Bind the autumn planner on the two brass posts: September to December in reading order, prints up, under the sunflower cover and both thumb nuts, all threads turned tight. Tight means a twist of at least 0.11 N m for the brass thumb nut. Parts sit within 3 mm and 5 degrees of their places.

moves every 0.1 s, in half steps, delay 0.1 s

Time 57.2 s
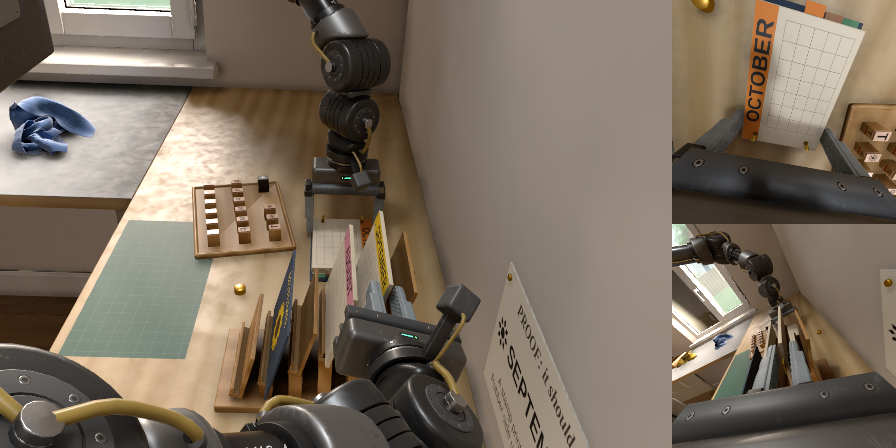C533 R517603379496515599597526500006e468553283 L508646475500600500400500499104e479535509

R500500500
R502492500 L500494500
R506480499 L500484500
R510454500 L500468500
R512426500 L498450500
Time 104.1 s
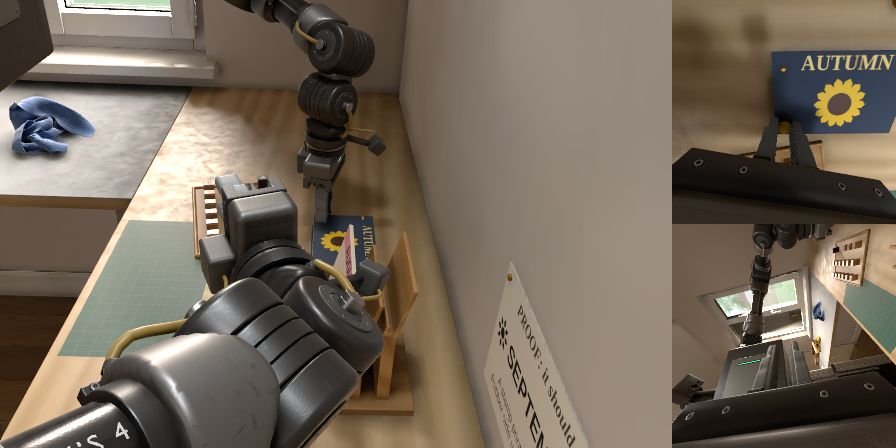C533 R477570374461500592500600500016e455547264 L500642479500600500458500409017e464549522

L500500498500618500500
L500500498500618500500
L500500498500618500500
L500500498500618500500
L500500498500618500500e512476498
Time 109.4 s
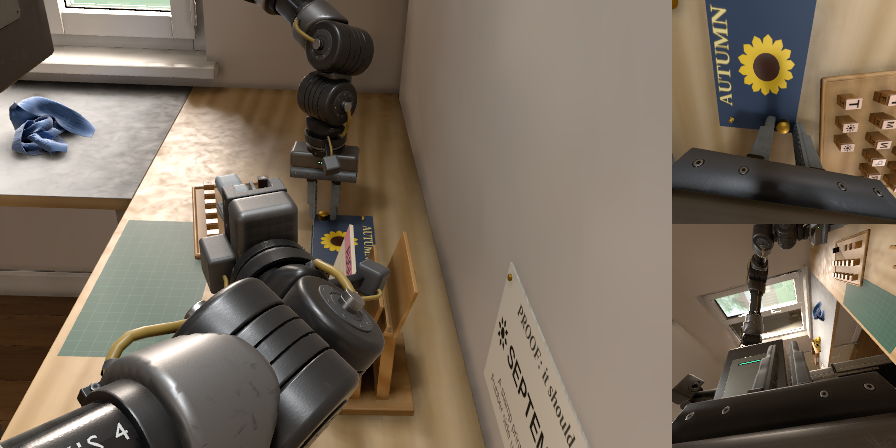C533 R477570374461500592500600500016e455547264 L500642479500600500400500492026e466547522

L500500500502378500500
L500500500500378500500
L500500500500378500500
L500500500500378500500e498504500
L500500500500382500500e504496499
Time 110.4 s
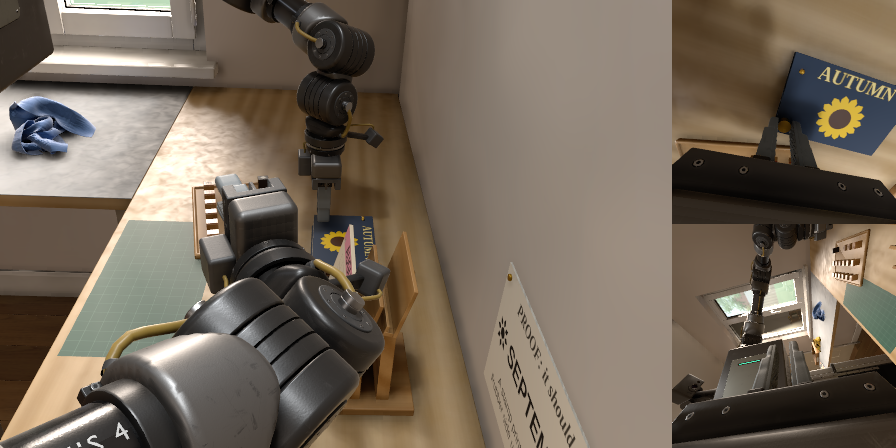C533 R477570374461500592500600500016e455547264 L500642479500600500503500400017e464550522

hold
hold
hold
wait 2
L500502500500514500500
L500504500500530500500
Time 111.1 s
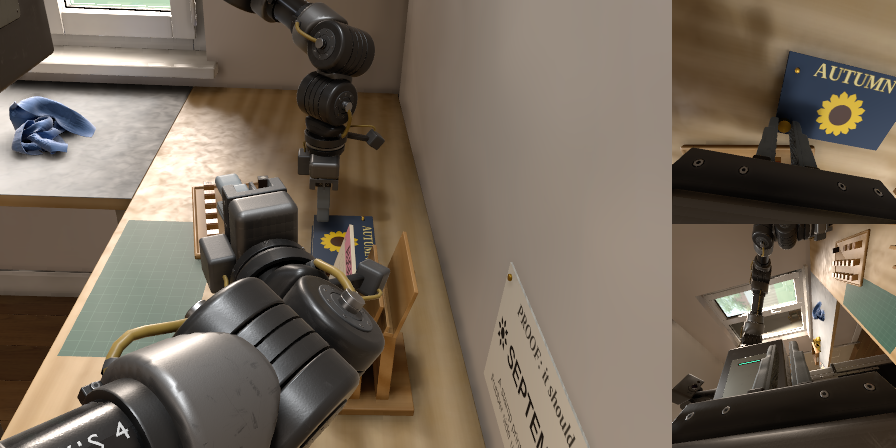C533 R477570374461500592500600500016e455547264 L500642479500600500496500400017e464550522

L500506500500540500500
L500508500500544500500
L500508498500550500500
L500508498500560500500e508490497
L500508498500578500500
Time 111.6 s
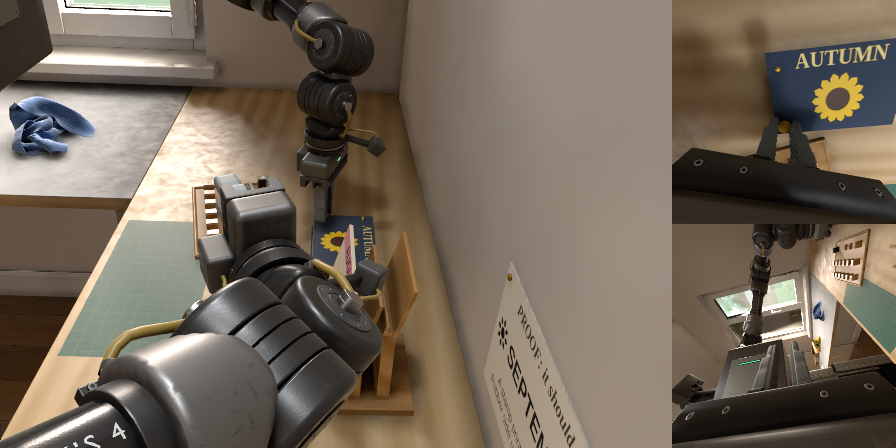C533 R477570374461500592500600500016e455547264 L500642479500600501459501409017e465549522

L500506498498594500500
L500506498498602502500
L500506498500604502500
L500506498500606500500
L500506498500606500500e510486497
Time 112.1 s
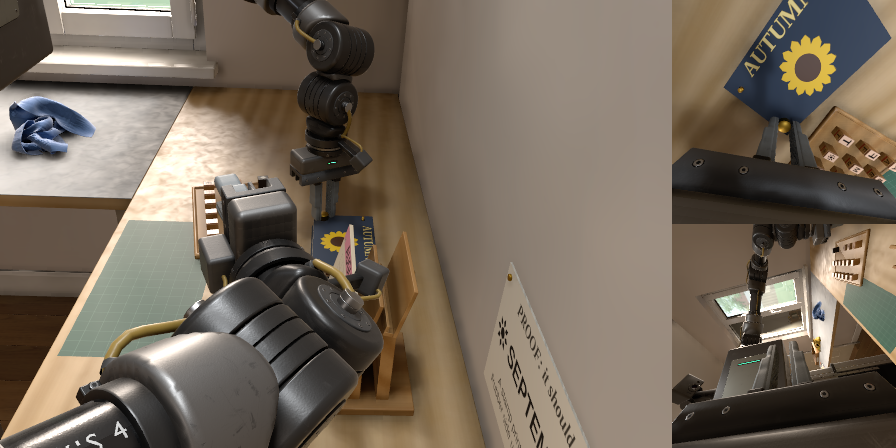C533 R477570374461500592500600500016e455547264 L500642479500600501405500469017e466545521

L500506498498604500500
L500506498498606500500
L500506498498606500500e510484497
L498506498500606500500
L498506498500606500500
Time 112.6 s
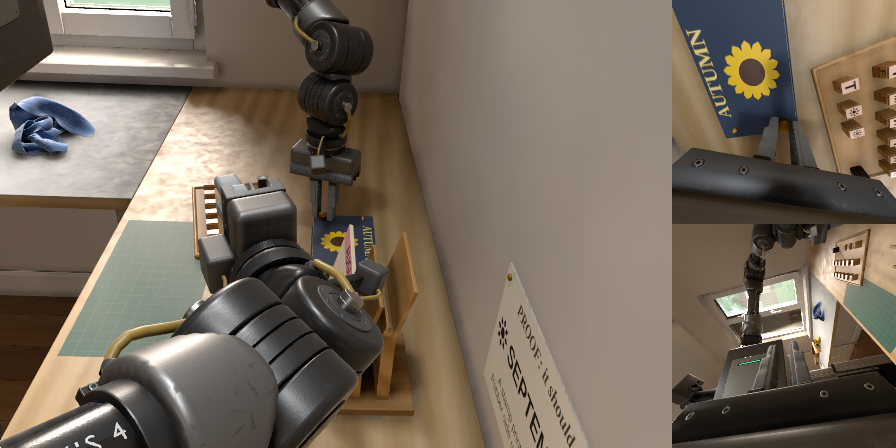C533 R477570374461500592500600500016e455547264 L500642479500600500415500552017e469541521

L498506498500606500500
L498506498500606502500
L498506498500606502500e511484492
L498506498500606500500
L498506498500600500500
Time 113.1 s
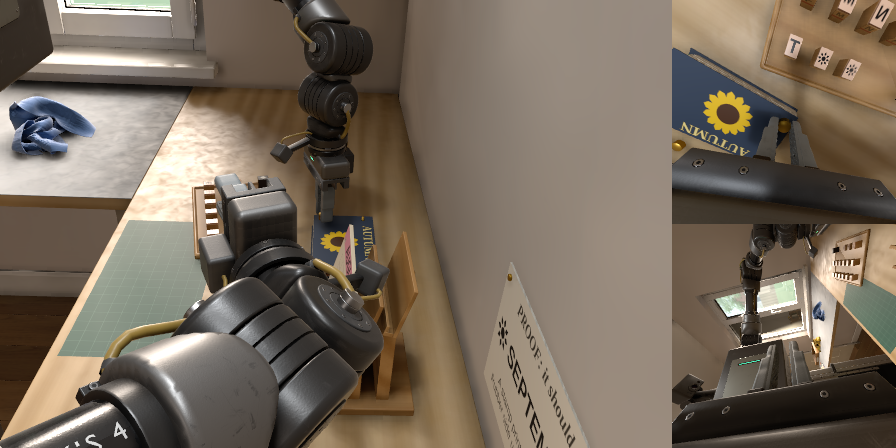C533 R477570374461500592500600500016e455547264 L500642479500600500485500599017e471537519

L498506500500580500500
L498506500498556502500
L500500500500496500500
hold
hold
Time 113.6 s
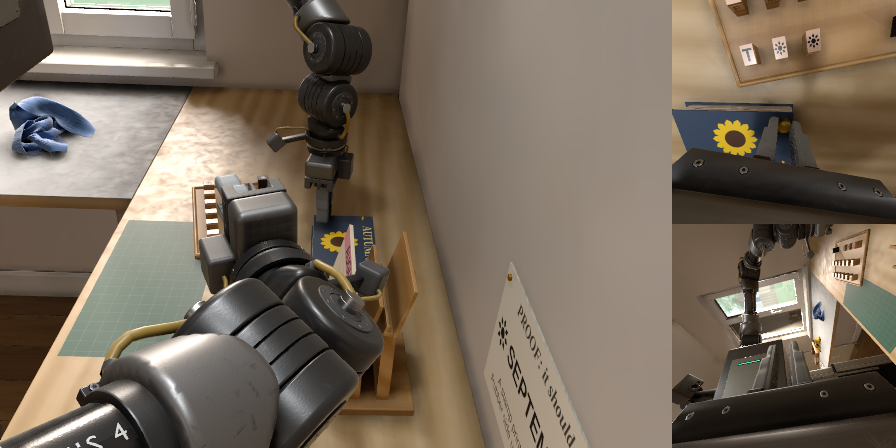C533 R477570374461500592500600500016e455547264 L500642479501600500513500599017e471536519

hold
hold
L500506500500502500500
L500510500500508500500
L500512500500520500500
L500512500500532500500
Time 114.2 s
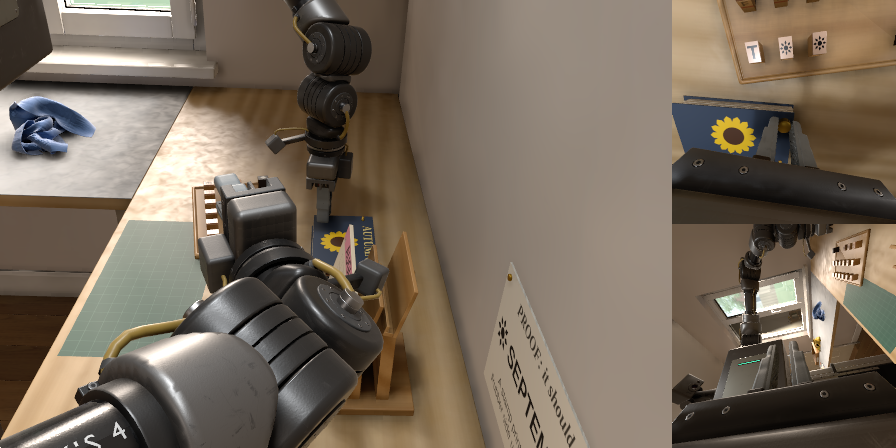C533 R476570374461500592500600500016e455547264 L500642479501600500517500598017e472536519

L500512500500540500500
L500510500500542500500
L500510502500542500500
L500508502500540500500
L500508502500540500500
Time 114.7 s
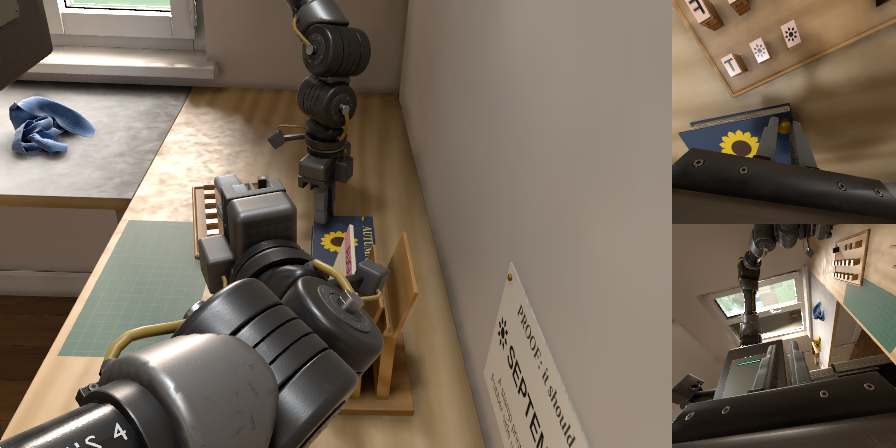C533 R477570374461500592500600500016e455547264 L500643479501600500548500588017e472535519

L500508502500542500500
L500508502500542502500
L500506502500540500500e511488490
L500502502500526500500
L500498502
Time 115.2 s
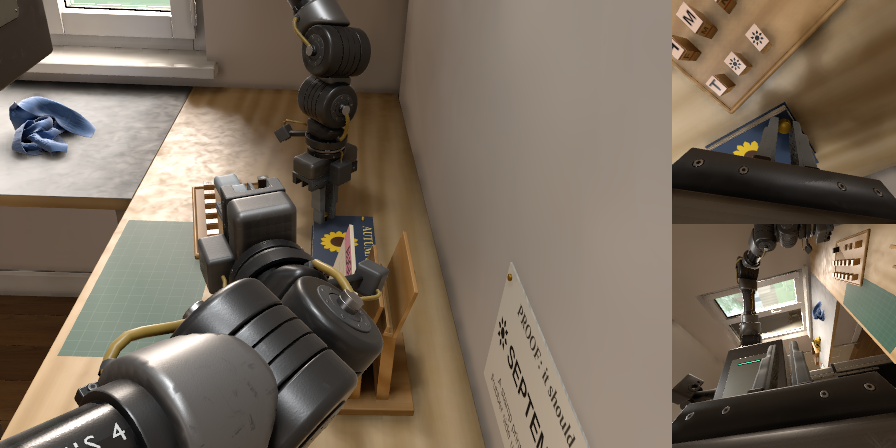C533 R477570374461500592500600500016e455547264 L500643479501600499572500570017e474533518

hold
hold
hold
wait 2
L500498500502500500519
hold
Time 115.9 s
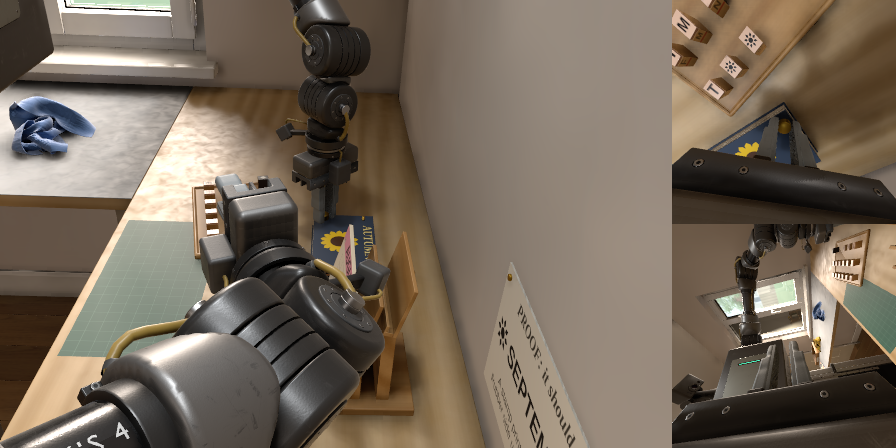C533 R477570374461500592500600500016e455547264 L500643479501600499573500569017e474533517

hold
hold
hold
hold
L498492500
L498478500
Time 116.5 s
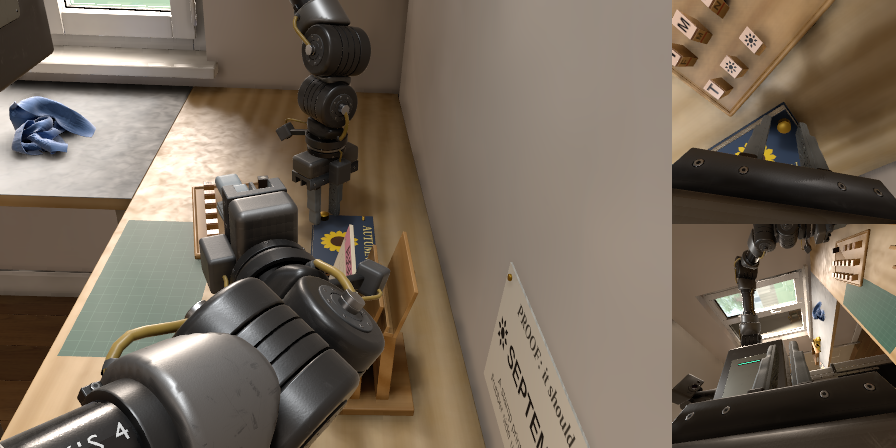C533 R477570374461500592500600500016e455547264 L500643479501600500573499569036e474532517

L502462498498490500500
L509450493500472500500
L514456486500448498500
L519474481500428498500
L519494481498418498500
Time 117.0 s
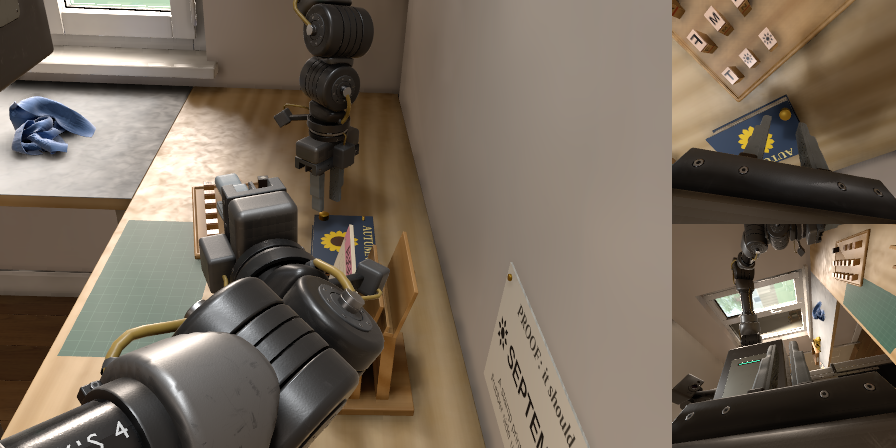C533 R477570374461500592500600500016e455547264 L502634477502600500555499584036e474528519

L521504479498414498500
L523504480497412496500
L521504479497410496500
L523504478497410496500
L521504477498412498500
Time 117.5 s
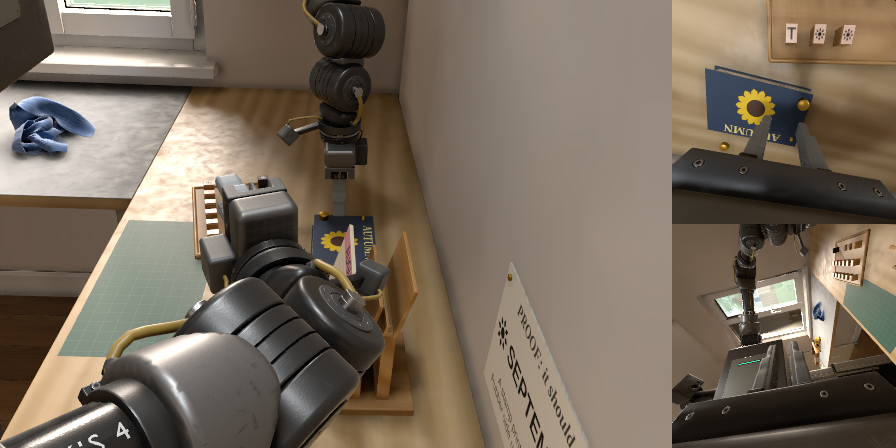C533 R477570374461500592500600500016e455547264 L507634472504600500484501599036e475534515

L523504478496412499500e509516480
L523504478495412497500e509514480
L523504478495412497500
L521504479495412497500
L521504479493410497500
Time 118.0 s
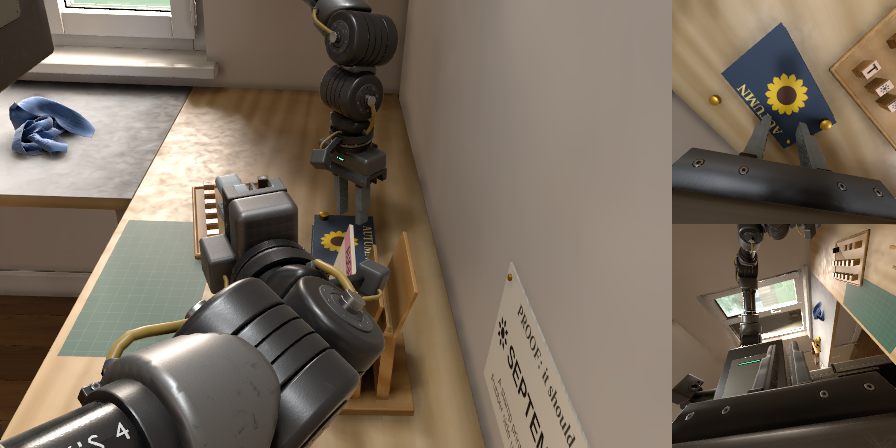C533 R477570374461500592500600500016e455547264 L513635467506600500422505562036e477538510

L521504479493412497500
L523504478493412497500
L523504478493412497500
L521504479493412497500
L523504478493410497500e507516477
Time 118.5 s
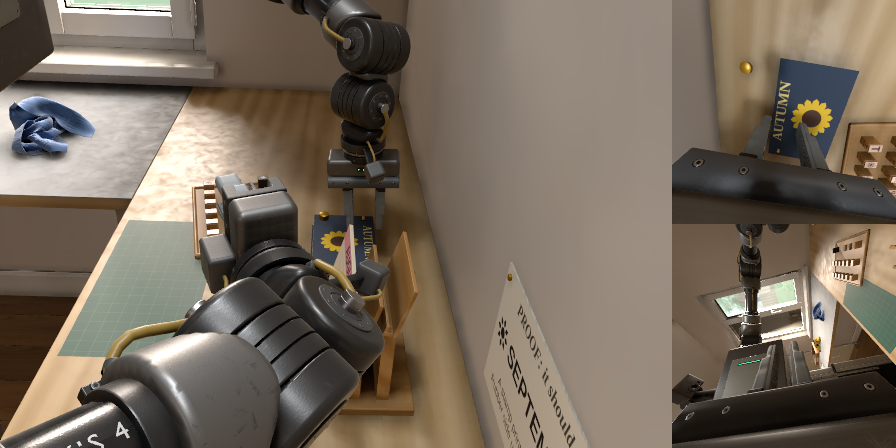C533 R477570374461500592500600500016e455547264 L518636462509600500401509493036e478544505

L523504478491412497500
L523502478491412497500
L521502479491412497500
L521504479491412497500
L523504478489412496500
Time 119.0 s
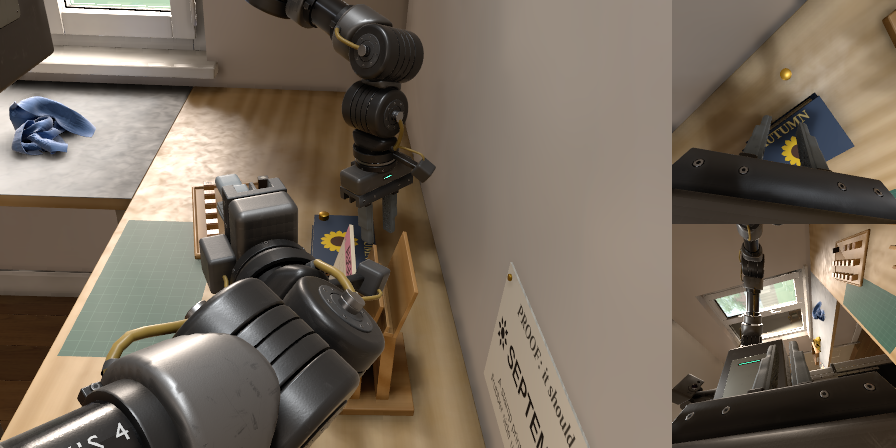C533 R477570374461500592500600500016e455547264 L523637457510599500432507427036e479549499

L523506478489412496500
L529512475490416498500
L538522468491426497500
L542528469493448497500
L537526474496472499500
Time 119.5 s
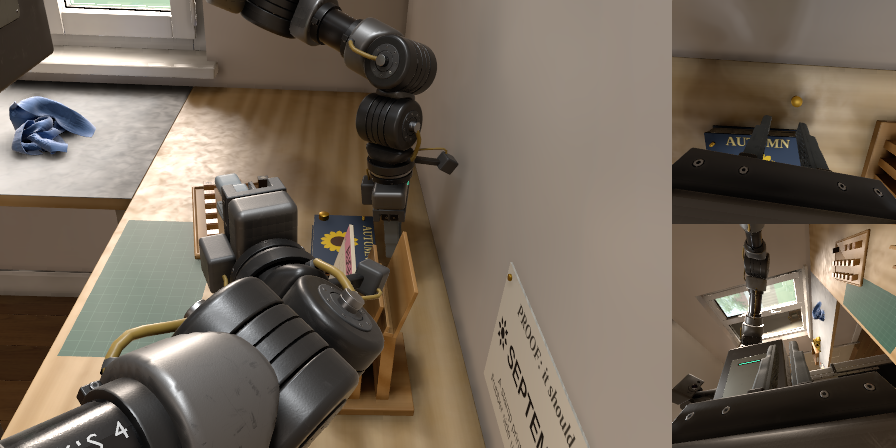C533 R477570374461500592500600500016e455547264 L531640450513599500494501400036e481554489

L524518486
L511510492
hold
hold
hold
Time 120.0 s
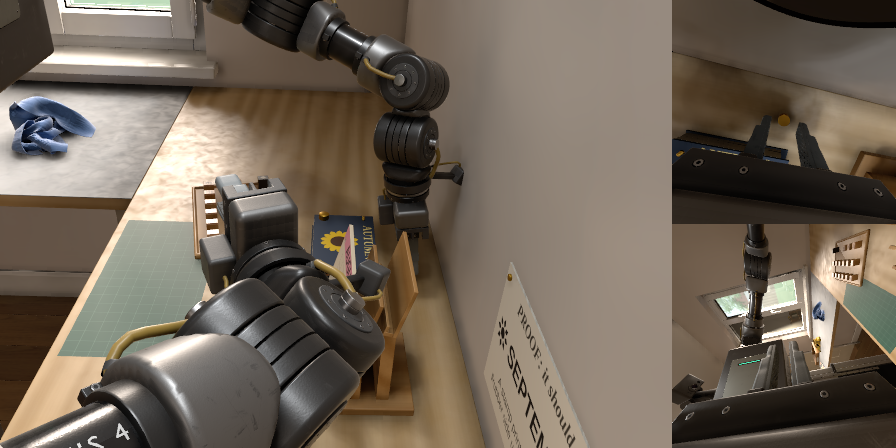C533 R477570374461500592500600500016e455547264 L535644447513599500501500400036e482555484

hold
hold
L500500502
hold
hold
L500500500
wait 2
L500508500
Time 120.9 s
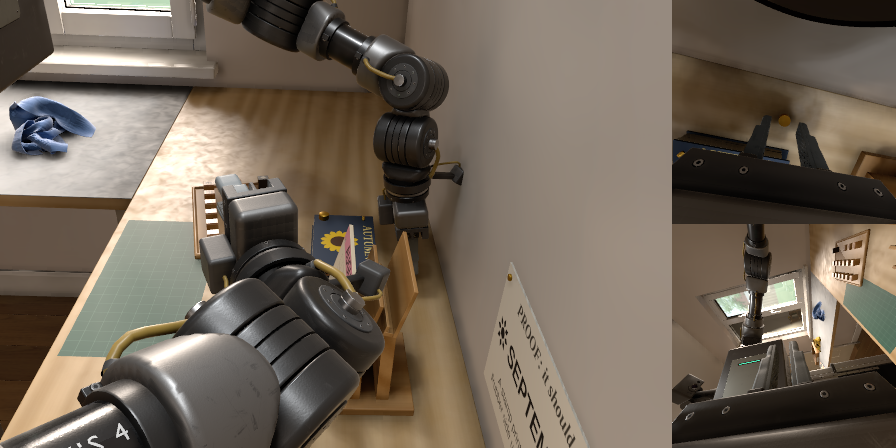C533 R477570374461500592500600500016e455547264 L535644448513599500501500400036e482555484

L502516500
L502522500
L504520497
L500518498
L500514500
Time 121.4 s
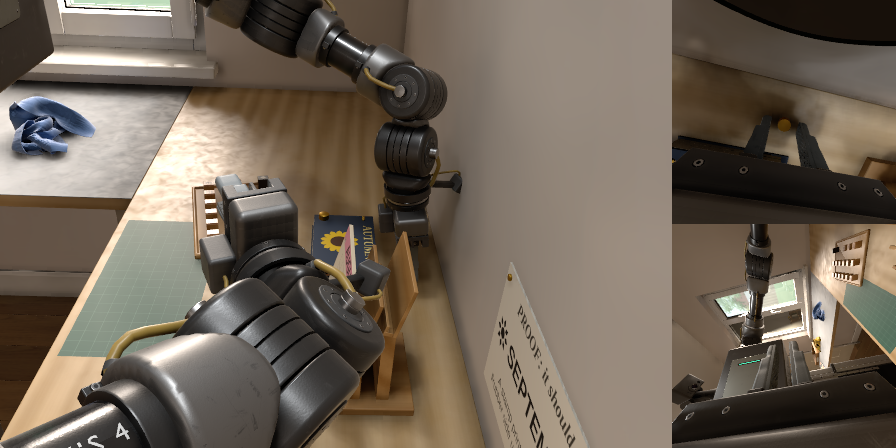C533 R477570374461500592500600500016e455547264 L536648447513599500501500400036e481557482

L500508502
hold
hold
L500500500500500500464
hold
hold
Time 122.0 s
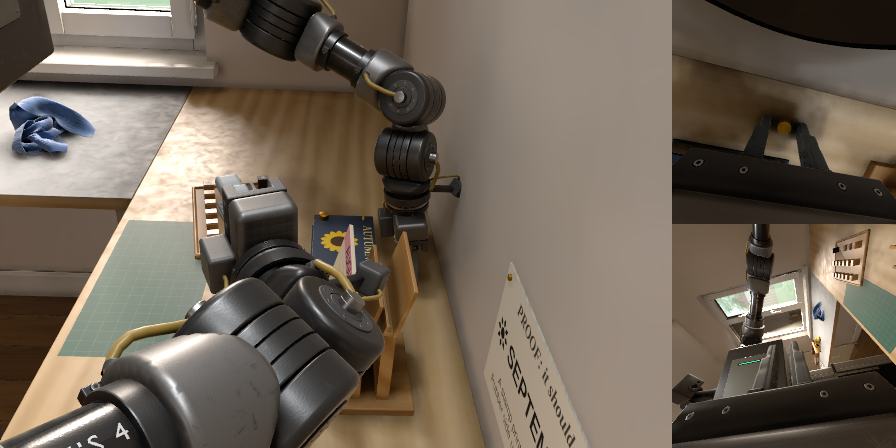C533 R477570374461500592500600500016e455547264 L536649448513599500501500400031e481558481

hold
hold
hold
L498498500
L498486500e505488505
L496472501
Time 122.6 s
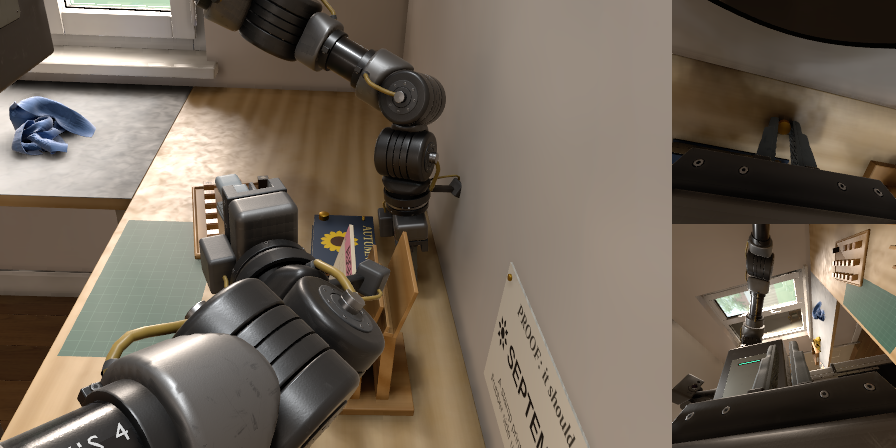C533 R477570374461500592500600500016e455547264 L535649448513599500501500400017e481557482

L493446509
L483432523500498500500
L471436551500496500500
L459458577500494500500e475474593
L450480599500492502500e467472602
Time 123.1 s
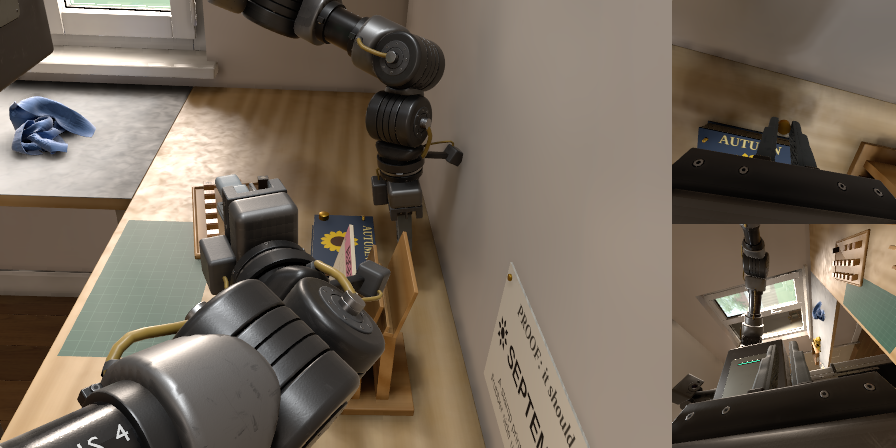C533 R477570374461500592500600500016e455547264 L531636456514599500503500400017e479551497

L448494601500492502500e458480597
L451508594500494502500e450494586
L456514583500494500500e452500572
L467518562
L480516539
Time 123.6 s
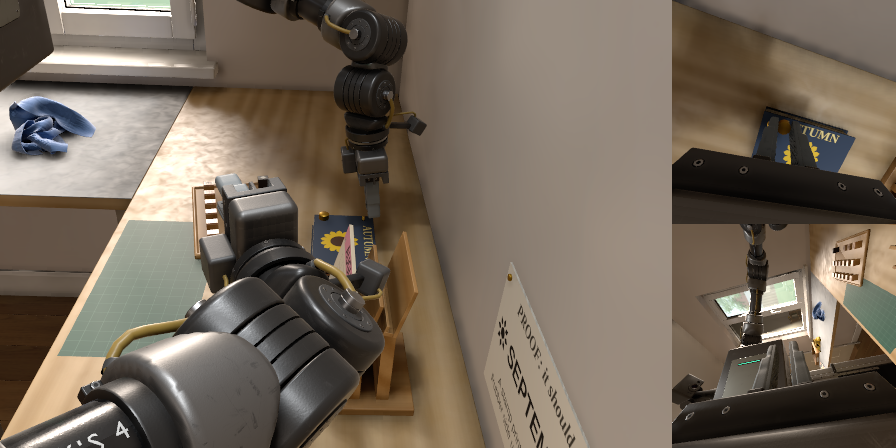C533 R477570374461500592500600500016e455547264 L520637478514599501509500400017e469549516

L491512518
hold
L500500500
hold
hold
L498506498
